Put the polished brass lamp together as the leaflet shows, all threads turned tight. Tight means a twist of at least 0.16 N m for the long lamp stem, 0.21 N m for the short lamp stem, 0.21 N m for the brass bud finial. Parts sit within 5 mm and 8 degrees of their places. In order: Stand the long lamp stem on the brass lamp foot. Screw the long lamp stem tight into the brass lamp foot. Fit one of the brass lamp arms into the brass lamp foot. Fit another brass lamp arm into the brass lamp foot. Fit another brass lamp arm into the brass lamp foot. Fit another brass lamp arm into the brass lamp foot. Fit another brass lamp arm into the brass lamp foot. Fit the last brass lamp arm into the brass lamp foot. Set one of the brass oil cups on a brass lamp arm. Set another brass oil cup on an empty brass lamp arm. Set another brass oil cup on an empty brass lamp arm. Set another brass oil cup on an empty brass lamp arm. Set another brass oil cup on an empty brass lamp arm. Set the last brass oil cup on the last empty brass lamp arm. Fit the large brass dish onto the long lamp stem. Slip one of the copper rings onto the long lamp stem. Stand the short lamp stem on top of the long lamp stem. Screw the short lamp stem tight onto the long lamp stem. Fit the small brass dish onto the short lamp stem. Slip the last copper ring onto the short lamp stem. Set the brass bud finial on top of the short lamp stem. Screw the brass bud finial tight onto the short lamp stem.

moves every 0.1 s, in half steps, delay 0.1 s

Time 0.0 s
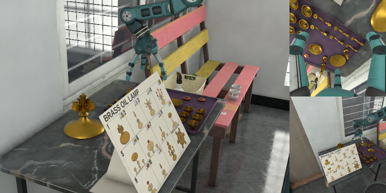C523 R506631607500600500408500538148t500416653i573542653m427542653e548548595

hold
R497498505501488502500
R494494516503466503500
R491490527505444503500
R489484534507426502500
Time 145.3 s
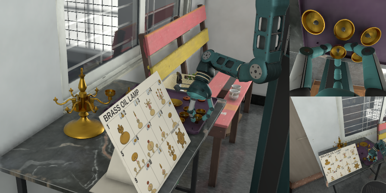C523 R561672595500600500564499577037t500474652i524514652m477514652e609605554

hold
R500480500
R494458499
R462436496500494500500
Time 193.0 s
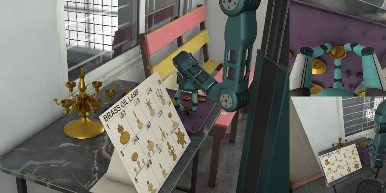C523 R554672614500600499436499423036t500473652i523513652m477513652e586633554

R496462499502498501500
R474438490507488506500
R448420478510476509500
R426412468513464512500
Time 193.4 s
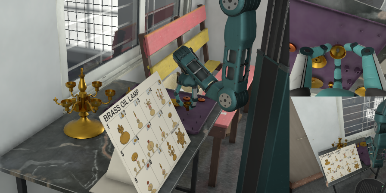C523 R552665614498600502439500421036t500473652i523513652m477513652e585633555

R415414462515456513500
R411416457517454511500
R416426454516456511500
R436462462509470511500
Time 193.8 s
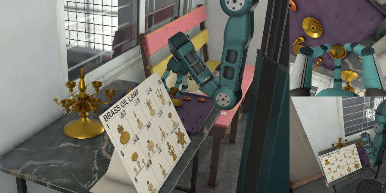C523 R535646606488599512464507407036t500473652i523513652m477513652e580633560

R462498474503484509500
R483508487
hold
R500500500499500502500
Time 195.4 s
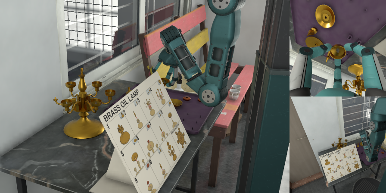C523 R527642618484597518454509411037t500473652i523513652m477513652e569633565

Ri495496498m505495498
Ri495496498m505495498
Ri495496498m505495498
Ri495496498m505495498
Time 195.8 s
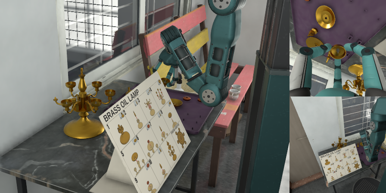C523 R528642618484597519454509412037t500473652i523513652m477513652e569633565

Ri495496498m505495498
Ri495496498m505495498
Ri495496498m505495498
Ri495496498m505495498
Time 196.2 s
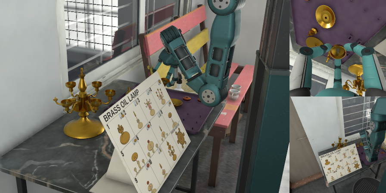C523 R528642618484597519454509412037t500473652i523513652m477513652e569633565

R490498506i495496498m505495498
R467492517i495496498m505495498
R441486530i495496498m505495498
R412480543500498498500i495496498m505495498
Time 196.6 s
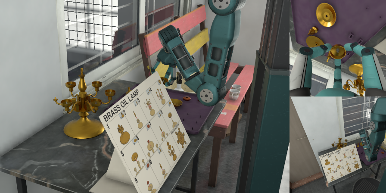C523 R525641619484597519454509412037t500473652i523513652m477513652e566633567

R392474552498496500500i495496498m505494498
R384470556496496504500i495496498m506494498
R382468554492496506500t500506498i494495498m507493497
R380468544486490501500t500507497i492494497m508493496
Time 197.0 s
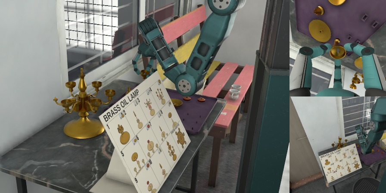C523 R503636629484597516456508410037t500473652i523513652m477513652e546627580

R377468528482484495500t500508497i492494496m508492496
R372470503482482489500i492494496m508492496
R373472477487480483500i492494496m508493496
R380476448497478482500i492494496m508492496
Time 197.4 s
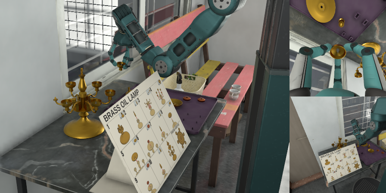C523 R477630635487599503465498406036t500474652i523513652m478513652e523612591

R389482426505476484500i492494497m508492496
R397486412510472488500i492494497m508492496
R401488408512468494500i492494497m508492496
R405488404510464498500i492494497m508492496
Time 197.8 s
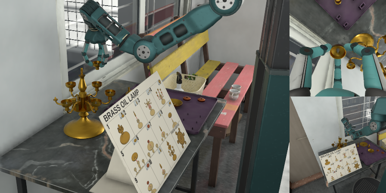C523 R452626621500600503483503402036t500474652i523513652m478513652e506598584

R410488403508462498500i492494497m508492496
R416488397504460498500i492494497m508492496
R424488391498460496500i492493496m508492496
R432486389494464496500i492493496m508492496
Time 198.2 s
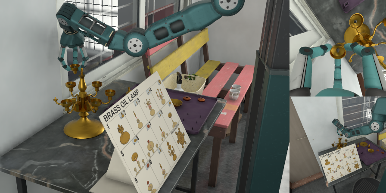C523 R433623600501600509511509401036t500474652i523513652m478513652e497588571

R444484398490468496500i492493496m508492496
R459486416486472495500i492494497m508492496
R474490443488480496500i493494497m508492496
R489494476i493494497m508492496
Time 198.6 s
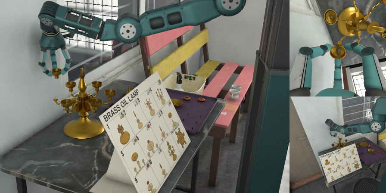C523 R421620578504600503535502406036t500474652i523513652m478513652e490573562

R496498494i493494497m508492496
R500500500498500502500i493493497m508492496
R500500500i493493497m508492496
Ri493493497m508492496
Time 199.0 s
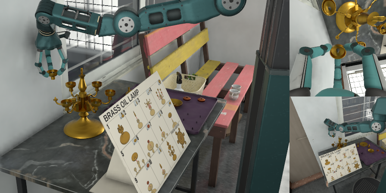C523 R419620575505600501539499408036t500474652i523513652m478513652e489569560

Ri493493497m508492496
Ri493493497m508492496
R500508502i493493497m508492496e498504500
R500522502i493493497m508492496e498518500
R500538500i493493497m508492496e500532500
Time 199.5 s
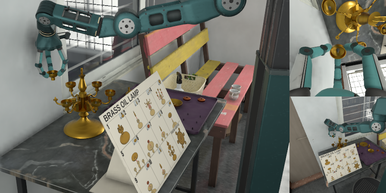C523 R419621575505600500539499408036t500474652i523513652m478513652e489570561

R500544500i493493497m508492496e500538500
R500540500i493493497m508492496e500536500
R500532500i493493497m508492496e500534500
R500524500i493493497m508492496e498532500
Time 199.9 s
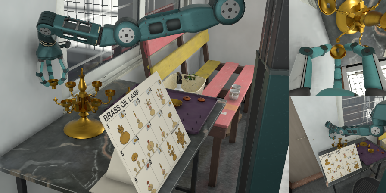C523 R419630575505600500539499408036t500474652i523513652m478513652e489577561

R500512500i493493497m508492496e498522500
Ri493493497m508492496e498508500
Ri493493497m507492496
Ri493493497m507492496
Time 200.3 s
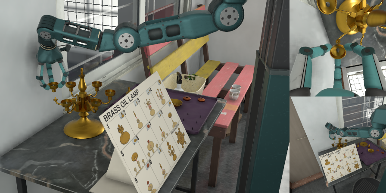C523 R419632575505600500539499408036t500474652i523513652m478513652e489582561

Ri493493497m507492496
R500502500i493493497m507492496
R502510500i493493497m507492496
R504518502500500498500i493493497m507492496
R504520502t500508497i493493497m507492497
